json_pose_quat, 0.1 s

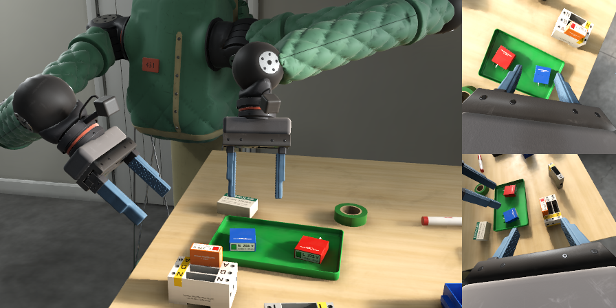R 864 392 128, -11 74 -66, 99 15 0, 84. L 729 511 108, 40 14 -90, 34 -94 1, 66. Camera 1417 758 449, -86 -36 -35, -39 92 0
{"right": {"position": [0.864, 0.392, 0.128], "rotation": [0.311, -0.595, -0.691, -0.266], "gripper": 0.084}, "left": {"position": [0.729, 0.511, 0.108], "rotation": [0.034, -0.961, -0.171, -0.216], "gripper": 0.066}}

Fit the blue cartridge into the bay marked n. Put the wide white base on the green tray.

{"right": {"position": [0.888, 0.416, 0.116], "rotation": [0.299, -0.592, -0.706, -0.249]}, "left": {"position": [0.740, 0.500, 0.098], "rotation": [0.035, -0.964, -0.184, -0.189]}}
